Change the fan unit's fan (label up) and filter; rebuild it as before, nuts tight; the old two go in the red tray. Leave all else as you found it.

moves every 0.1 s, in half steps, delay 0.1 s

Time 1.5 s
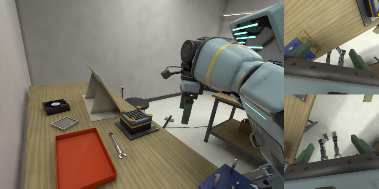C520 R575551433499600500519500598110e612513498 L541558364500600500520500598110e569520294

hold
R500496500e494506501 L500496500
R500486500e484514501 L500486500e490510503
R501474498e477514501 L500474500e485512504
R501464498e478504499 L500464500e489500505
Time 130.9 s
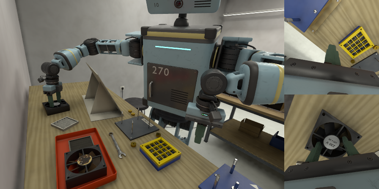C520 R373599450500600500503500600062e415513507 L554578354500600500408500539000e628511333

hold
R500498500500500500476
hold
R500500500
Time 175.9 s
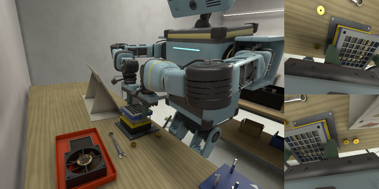C520 R488583429503600495443505582000e460517503 L509584402498600505443494582000e539519328

R505504494 L495502506
R506506495 L495504506
R506510495 L495508506
R506514495 L495514506
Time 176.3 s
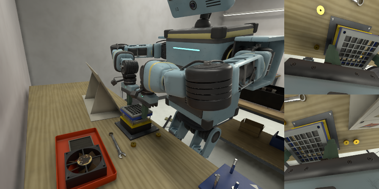C520 R488584429503600495443505582000e460518503 L509585402498600505443494582000e539520328

R505520494 L495520506
R505520494 L495520506
R506518495 L495518506
R506514495 L495514506
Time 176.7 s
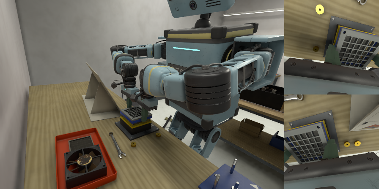C520 R487588429503600495443506582000e460520503 L509589402498600505443494582000e539522328

R505510494 L495508506
L495502506
hold
hold
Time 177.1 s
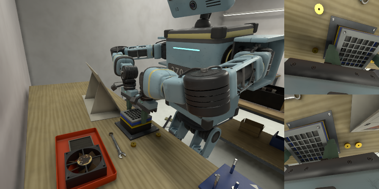C520 R487591429503600495443506582000e460522503 L509592402498600505443494582000e539524329

R508502493 L495502506
R508506493 L496506505
R508506493 L495506506
R505504494 L495504506
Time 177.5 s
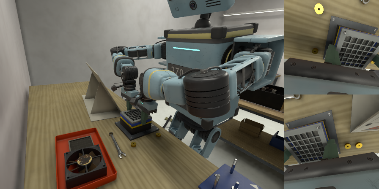C520 R488592429503600495443505582000e460522502 L509593402498600505443494582000e539524329

R505502494
L497500508503498502500
hold
hold
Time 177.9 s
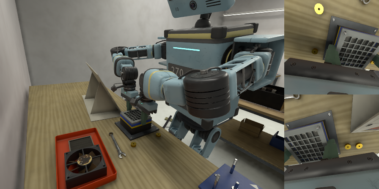C520 R487592429503600495443506582000e460522502 L509593402497600505442494581000e539524329

R505500496 L496500505
R504500498 L499500502
R502500501 L501500498
R498500506 L504500495
R497500508 L505500494
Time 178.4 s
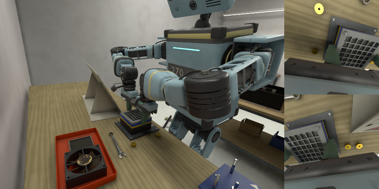C520 R487592429503600494443506582000e460523503 L509593402497600506442493581000e540525328

R496500505 L505500494
R498500503
hold
hold
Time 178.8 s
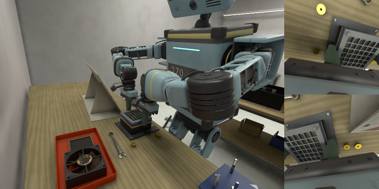C520 R487592430504600494443507582000e461522505 L510593401496600507442493581000e541525327

hold
hold
hold
R501500498
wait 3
R500494500 L500494500
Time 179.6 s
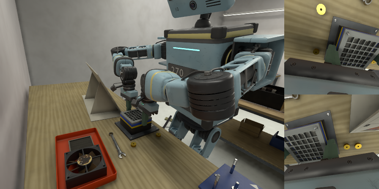C520 R487592430504600494443507582000e461522505 L510593401496600507442493581000e541525327

R500484500500498500500 L500484500
R500470503500492500500e497476500 L500470497500494500500
R500462507500484500537 L498462493498484499537
R501462523502466501500 L489460477498464499500
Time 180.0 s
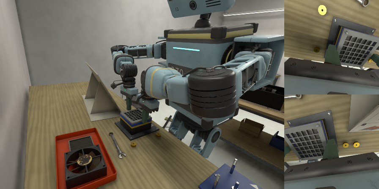C520 R487588430504600494439507579000e460520505 L509588400496600506440493579000e541523326

R499472542503444502500 L480466460498444499500
R499496556503420502500 L471484444497420498500
R500522567503404502500 L467508436498404496500
R500546572500396503500e514504555 L469536440498396496500e518520486
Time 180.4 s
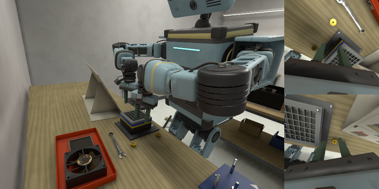C520 R487585442503600499406504533037e462516515 L504584389496600502406496533037e545521322

R498558568499394504500e517506552 L476556448499396494500e515530493
R499556559499404504500e517510542 L483566463501408496500
R500548547498418503500e516508536 L487562473500422497500
R501536533499444502500 L493548482500444497500
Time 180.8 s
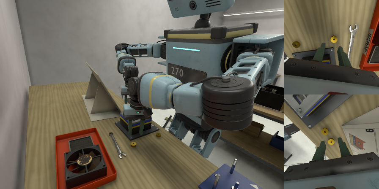C520 R487596454501600500405501469037e465517523 L500595381499600500404499470037e548526321

R500522520499466502500 L494526491500468500500
R500510510499484502500 L496512495499486502500
L501504498500496500500
R500500500
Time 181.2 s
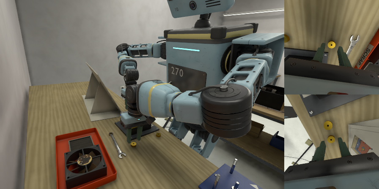C520 R487600458499600499414499449037e466518527 L499601379500600500413500450037e548531321

hold
hold
R500504500 L500504500
R500510500 L500510500
R501518498 L500518500
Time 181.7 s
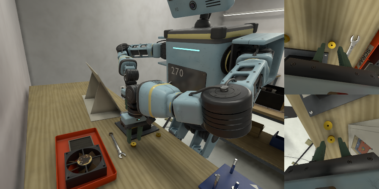C520 R487600458499600499414499449037e466518527 L499601379500600500413500450037e549531321

R503522500 L500522500
R503522500 L498522499
R500518500 L497518500
R498512499 L500512500
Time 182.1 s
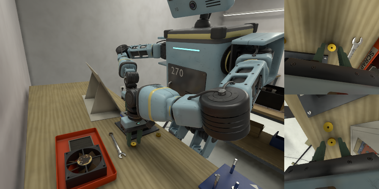C520 R487605458499600499414499449037e466521526 L499605379500600500413500450037e549533322

R500506500 L500506500
L500502500
hold
R500500500502500501481 L500500500500500500481
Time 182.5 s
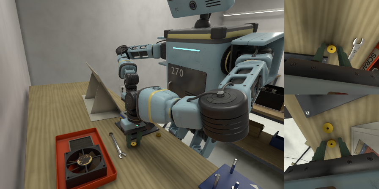C520 R487606458499600499414499449037e466521526 L499607379500600500413500450037e549534322

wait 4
R500500500500500500494 L500500500500500500494
hold
hold
R500492500500498500500 L500492500500498500500
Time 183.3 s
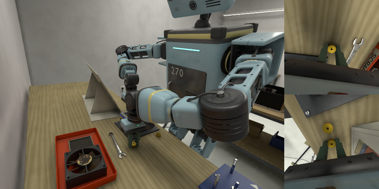C520 R487607457499600500414499449022e466522525 L499607379500600500413500450022e549534322

R500484500498494499500 L499484502500494500500
R500472497498476499500 L500472503500476500500
R503464492500456500500 L501462506500456500500
R508458486501430498500e490466483 L499454509500430500500
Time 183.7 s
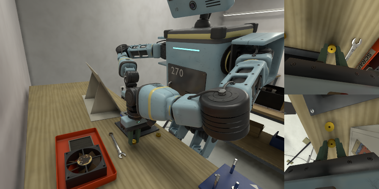C520 R487602457499600499421499438022e466520526 L499602379500600500420500440022e549533322

R511456481501410498500e486462475 L497450510500410500500
R513456475498396499500e485462469 L498450513500396500500
R517460473498392499500e484466464 L501454513500392500500
R514458471498390499500e487462461 L498450513500390500500
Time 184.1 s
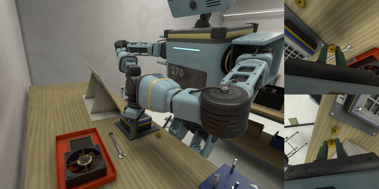C520 R490591452500600499489499401022e463510519 L498590382499600500487500401022e548532322

R514460471500390500500 L498454516500388500500
R515462469500390500500 L496462522500388497500
R518466469498390499500 L496472529501390498500
R519472467498390499500e494468451 L493484537500392500500
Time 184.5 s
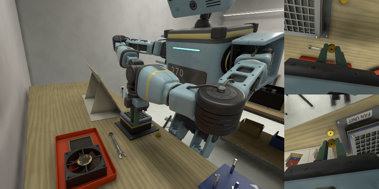C520 R493584446500600500558500418022e461504512 L497582385500600500557500418022e546532324

R520480465500392500500e494470444 L494494542498394499500
R521490461500396500500e494482441 L492502541500402500500
R521500458498400499500e496490440 L493508537500416500500
R518508466498418499500 L496512526500440500500
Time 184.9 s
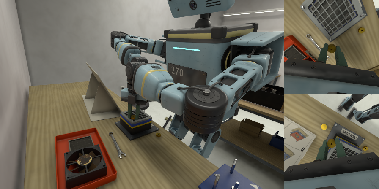C520 R498581438500600500599500485022e459499500 L496582394500600501598500479022e541536331

R513510475498438499500 L497512518499462502500
R508512486498464499500 L499510509500480500500
R503510492500484500500 L500506503
R501506498500496500500
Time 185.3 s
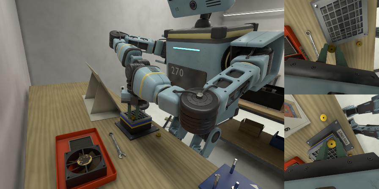C520 R500583433500600499597500524022e459499492 L495584397500600500600500505022e540539335

hold
hold
R502504501 L500502500
R502506501 L498504499
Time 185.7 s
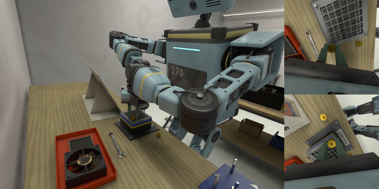C520 R501584433500600499597500525022e459500491 L496584398500600500600500505022e540539335

R500508500 L498508499
R500508500 L500508500
R502510501 L500510500
R500510500 L500510500
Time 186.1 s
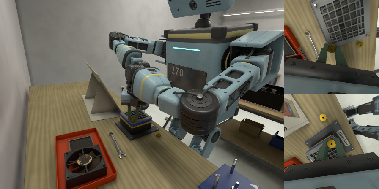C520 R501585433500600499597500525022e459501491 L495586397500600500600500505022e540540335

R500508500 L500508500
R500506500 L500506500
R500504500
hold
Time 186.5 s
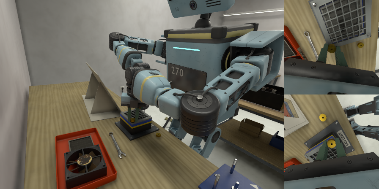C520 R501587433500600499597500525022e459502491 L495587397500600500600500505022e541541335

hold
R502504501500544500500 L499502502500544500500
R502504501500588500500 L499502502500588500500
R500504500500606500500e498518506 L499502502502606501500
R500502500500608500500 L500502500502608501500
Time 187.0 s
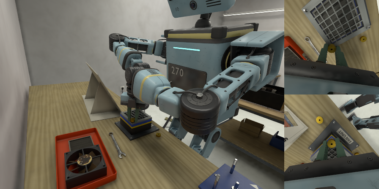C520 R501587433500600499600500494022e459504492 L495587397500600500596500473022e540539335

R500502500502608501500 L500502500500608500500
R500502500502608501500 L500502500500608500500
R500502500500608500500 L500502500502606501500
R500502500500608500500e501518508 L500502500500608500500
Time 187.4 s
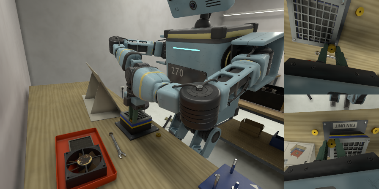C520 R501587433500600499557499418022e458509494 L495587397500600500539500408022e539533333

R499502502501608498500 L500500500500608500500
R499502502501608498500 L500500500500606500500
R500502503502608501500 L500500500500606500500
R500502503502608501500e500518503 L500500500500608500500
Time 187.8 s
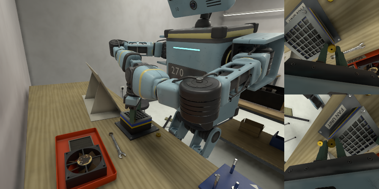C520 R501587433500600499480499402022e459513495 L495587398500600500461500408022e538528333

R500502503503606500500 L500500500500608500500
R500502503501606498500 L500500500500606500500e495478496
R500502503501608498500 L500500500500606500500
R500502503503608500500 L500500500500606500500
